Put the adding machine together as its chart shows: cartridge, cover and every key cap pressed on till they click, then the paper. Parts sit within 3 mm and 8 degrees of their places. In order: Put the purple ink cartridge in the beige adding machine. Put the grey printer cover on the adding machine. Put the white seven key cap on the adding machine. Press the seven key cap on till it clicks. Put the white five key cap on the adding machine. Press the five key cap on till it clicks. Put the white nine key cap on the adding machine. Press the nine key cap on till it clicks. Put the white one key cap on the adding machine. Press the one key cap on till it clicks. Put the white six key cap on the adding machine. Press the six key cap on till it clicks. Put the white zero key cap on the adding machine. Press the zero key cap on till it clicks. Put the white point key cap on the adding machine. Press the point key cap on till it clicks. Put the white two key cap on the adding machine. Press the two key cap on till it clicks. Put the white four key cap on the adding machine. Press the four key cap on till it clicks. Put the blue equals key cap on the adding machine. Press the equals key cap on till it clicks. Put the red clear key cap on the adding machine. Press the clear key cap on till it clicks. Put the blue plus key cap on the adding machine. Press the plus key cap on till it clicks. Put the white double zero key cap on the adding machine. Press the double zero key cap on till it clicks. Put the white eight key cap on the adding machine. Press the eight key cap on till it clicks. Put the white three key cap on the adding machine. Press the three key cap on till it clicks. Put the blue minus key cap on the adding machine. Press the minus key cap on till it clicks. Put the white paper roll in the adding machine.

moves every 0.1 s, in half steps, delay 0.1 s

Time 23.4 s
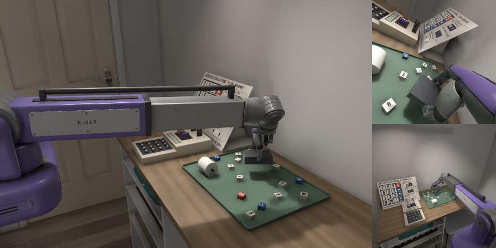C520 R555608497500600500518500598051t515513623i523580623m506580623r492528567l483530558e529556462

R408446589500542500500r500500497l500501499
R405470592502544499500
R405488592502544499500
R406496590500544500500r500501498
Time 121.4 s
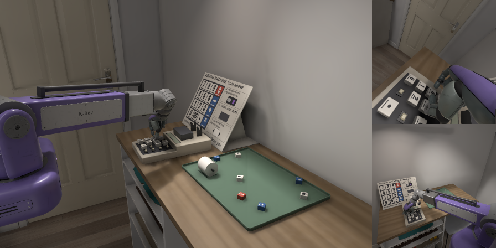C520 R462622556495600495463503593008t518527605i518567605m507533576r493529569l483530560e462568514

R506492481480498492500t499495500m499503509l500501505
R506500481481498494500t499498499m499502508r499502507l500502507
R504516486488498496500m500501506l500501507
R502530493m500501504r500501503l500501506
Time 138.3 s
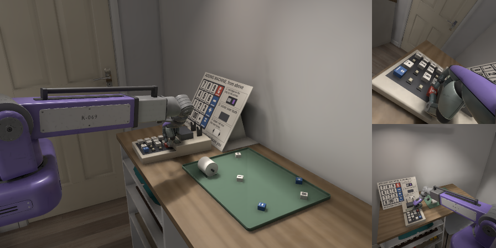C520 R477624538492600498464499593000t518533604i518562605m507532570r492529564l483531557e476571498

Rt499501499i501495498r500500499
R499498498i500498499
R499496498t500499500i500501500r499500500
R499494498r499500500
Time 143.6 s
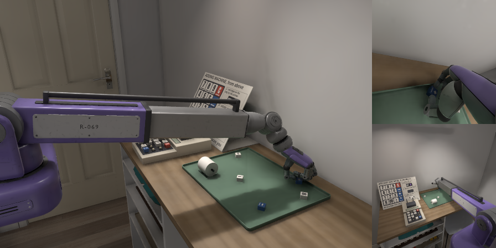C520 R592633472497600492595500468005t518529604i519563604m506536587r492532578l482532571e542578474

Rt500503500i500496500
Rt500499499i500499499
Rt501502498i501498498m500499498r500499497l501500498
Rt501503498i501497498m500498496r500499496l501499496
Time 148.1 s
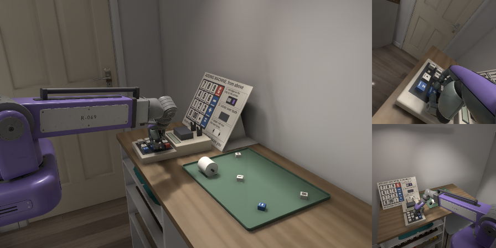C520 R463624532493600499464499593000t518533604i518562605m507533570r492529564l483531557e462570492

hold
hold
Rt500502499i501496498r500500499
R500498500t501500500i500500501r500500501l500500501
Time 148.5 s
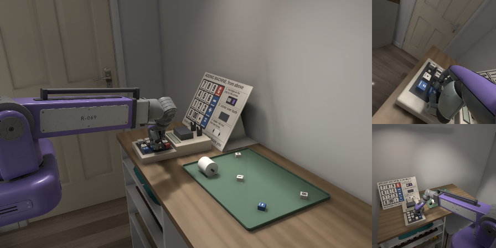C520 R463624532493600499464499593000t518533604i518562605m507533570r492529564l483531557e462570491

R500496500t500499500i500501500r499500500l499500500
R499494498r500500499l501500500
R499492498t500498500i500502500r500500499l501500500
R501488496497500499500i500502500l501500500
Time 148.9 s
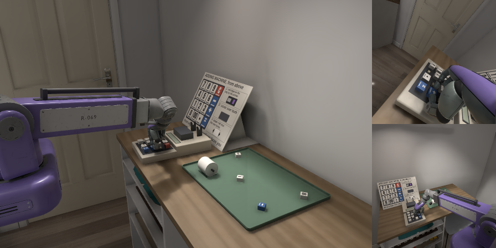C520 R463623533493600499464499593001t518531604i518563605m507533570r492529564l483531556e462569492

R503488490492500496500t500495501i499506501m500501507r500500503l500501504
R505490483485500495500t499493500i498508500m500501511l500500508
R505494479480498492500i499506500m499502511r499501509l500501510
R505498479480498492500m499503508l500500505
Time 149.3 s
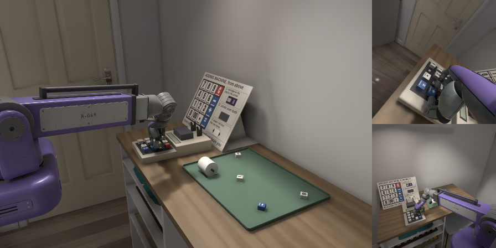C520 R464622530497599490464508593012t517524605i517570606m507534580r492529570l482531563e461566493

R504516486m500501503
R502530493496500499500m500501503r500501503l500501502
R501526496m500501503r500501503
Ri499502503r500501503l500501502
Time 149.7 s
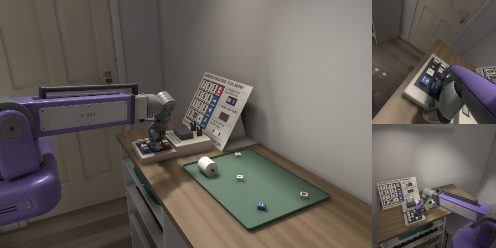C520 R464624529498599485464513592013t517524604i518569602m506536585r491530576l482532566e461567494

R502516493i499503505m500501502r500501502l500500504
Ri498504506l500500504
Ri498505506
R502504493i498506507
R502486493i498506508
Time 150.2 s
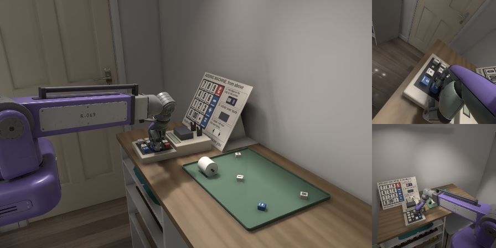C520 R464624528498599485464513592014t517524604i518569603m506536586r491531578l482532570e461567494

R507474491497502497500i498506507
R515468488499506498500i499505504
R536474475501520497500i500499498
R568486453501538497500i501497496
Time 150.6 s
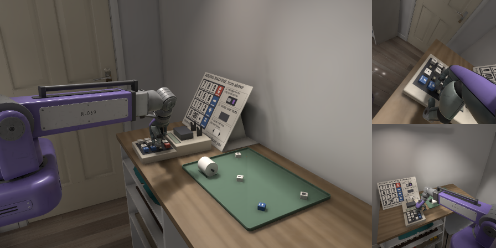C520 R468618526498599485470514594017t517524605i516575609m506536586r491531578l482532570e462562491

R594496435503550497500i501497496
R607498429503558497500
R610498428502560495500
R613498424502562495500
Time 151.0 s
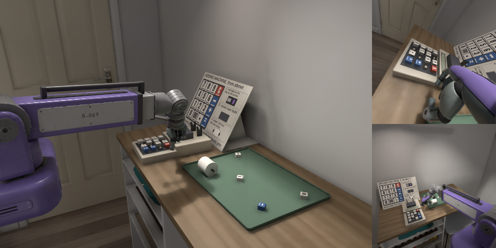C520 R489618512494599488509512599015t517523605i517572605m506536586r491531578l482532570e472562477

R613500424504562492500
R612500425502562493500
R613498424499562492500
R612498425499562492500
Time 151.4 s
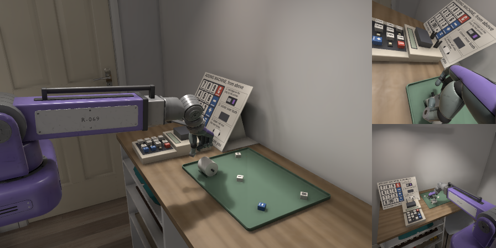C520 R515618495494600493556509582015t517523605i517572605m506536586r491531578l482532570e482563465

R612498427499562492500
R612500427499562492500
R612500427497562492500
R612498425497562492500
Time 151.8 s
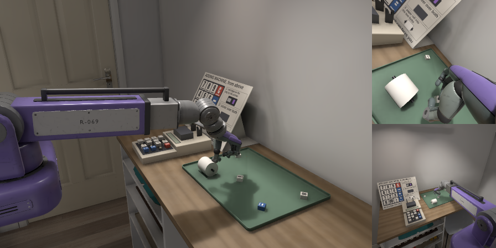C520 R536618482495600495583507555015t517523605i517572605m506536586r491531578l482532570e494563458

R612498427495562491500
R612498427495562491500
R611498430495562493500
R610500428494562494500
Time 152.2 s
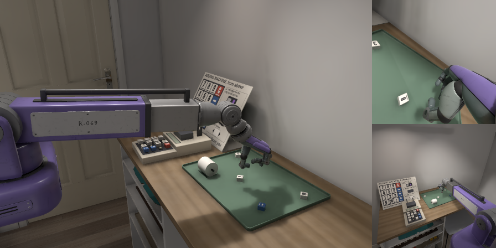C520 R559618468496600495599504514015t517523605i517572605m506536586r491531578l482532570e510564456

R614514426494564494500
R611538430494562494500
R598552436494554496500
R573554453495540498500
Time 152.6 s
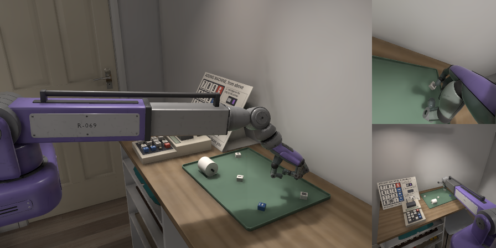C520 R582625453496600494596502472015t517523605i517572605m506536586r491531578l482532570e531570455

R543540472495524498500
hold
hold
R497498499
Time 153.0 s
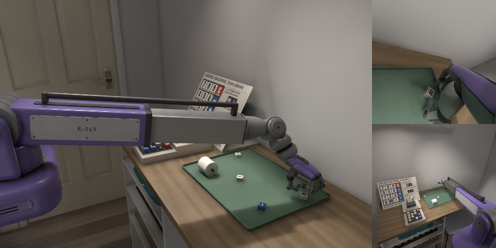C520 R587630450496600492592500462015t517523605i517572605m506536586r491531578l482532570e537575455

hold
R499502498t500501499i500498500
R500510500t501504499i501495500
R501518502
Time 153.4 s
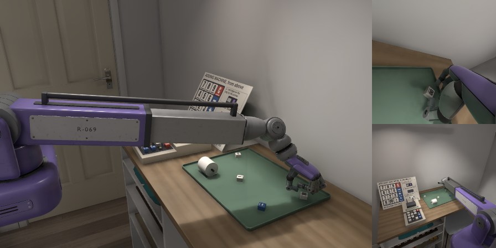C520 R587631450497600492592500462013t517525604i517570605m506536586r491531578l482532570e538576456

R501514502t500504500i500495500
Ri500495499
Rt500502500i500495499
Rt500502500i501495499
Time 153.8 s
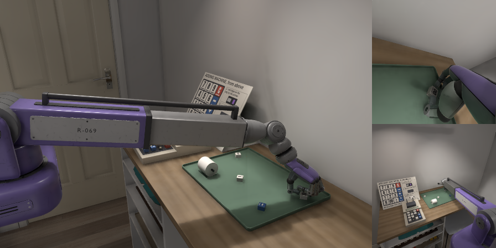C520 R588633450496600492592500462005t517529604i518563604m506536586r491531578l482532570e538578456

Rt500503500i500495499
Rt500499500i500499500
Rt501502499i501498499m500499498r500499498l501500499
Rt501504498i501496498m500498496r500499496l502499496
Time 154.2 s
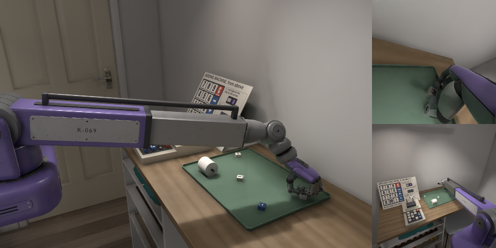C520 R588633450497600492592500462005t517529604i518562605m506536586r491531578l482532570e538578456

Rm500498496
R499496498t500505498i501494497m500498496r500499496l502499496
R499490498m500498496r500499496l502499496
R496482501500498500500m500499496r500499496l501499496
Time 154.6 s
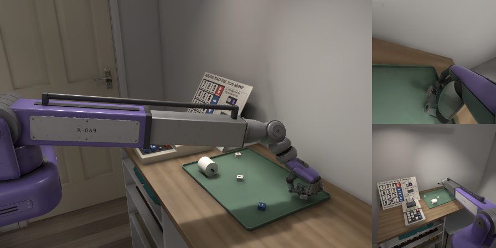C520 R588632450497600492592500462001t518531604i519561604m507534581r492530574l484530564e538577456

R479470512502490499500i500496498m500499496r500499496l501500497
R458456525502480499500m500499496r500499496l500500497
R427436547502466499500i501495498m500499496r500499496
R404424565504454499500m500499496r500499496l500500498
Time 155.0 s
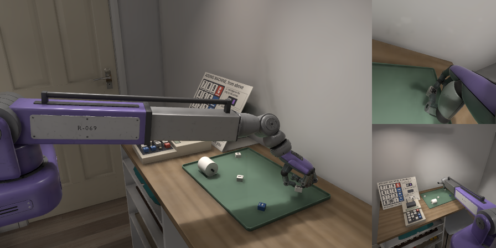C520 R580623455498600492597500475000t518533604i518562605m507532576r492529569l483530560e528570457

R390438572506448500500i501494497m500499496r500499496l500501498
R388460573506446500500
R388484575505446502500t499502498m500500497r500500497l500501498
R388494575505444502500
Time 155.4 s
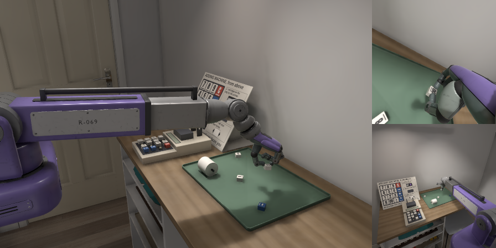C520 R557615471501600495599500512000t519533604i518562605m507532572r492528566l483531557e505562459

R388498575505444502500
R390498572507446502500m500501499r500501498l501500500
R388500575506446504500
R390500574506444504500
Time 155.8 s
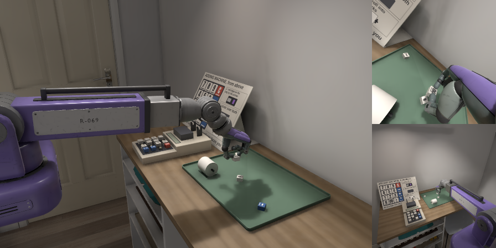C520 R534614487502600498587500549000t518533604i518562605m507532570r492529564l483531556e487562461

R390500574506444504500
R387500576506444504500
R390500574505446507500
R390500574505446507500
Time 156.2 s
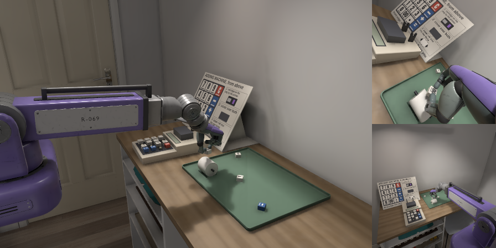C520 R511614502500600500561500579000t518533604i518562605m507533570r492529564l483531556e475562467

R389500577505444507500
R388500575503444508500
R390498574503446508500
R391498576503446508500
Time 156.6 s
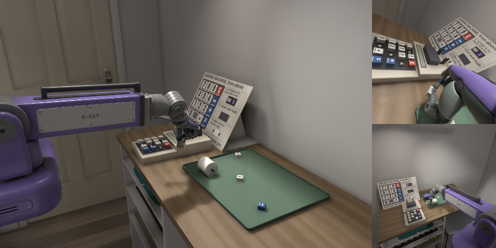C520 R488614518497600500527501596000t518533604i518562605m507533570r492529564l483531556e465562476

R389500577503444508500
R389500577502444506500
R389500577502444506500
R392500574501446508500
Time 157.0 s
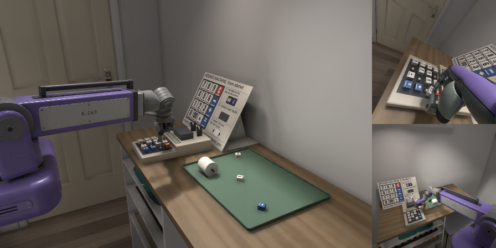C520 R465614534494600499487501599000t518533604i518562605m507533570r492529564l483531556e457562490

R411502561500456506500
R434508546499466504500
R462522526501480504500
R484532510501492504500
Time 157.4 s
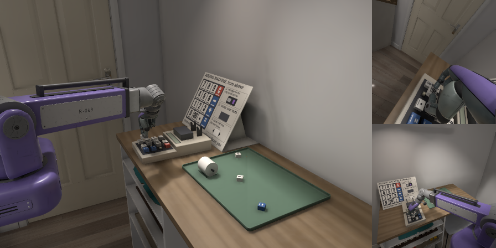C520 R450617544492600496463501593000t518533604i518562605m507533570r492529564l483531556e452564502

R497524499
hold
hold
hold
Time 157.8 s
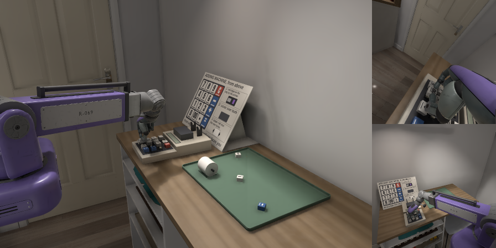C520 R450620544491600496462500593000t518533604i518562605m507533570r492529564l483531556e452567502

R499504498
R499510498503500501500
R501512497
R501512497
R499508498
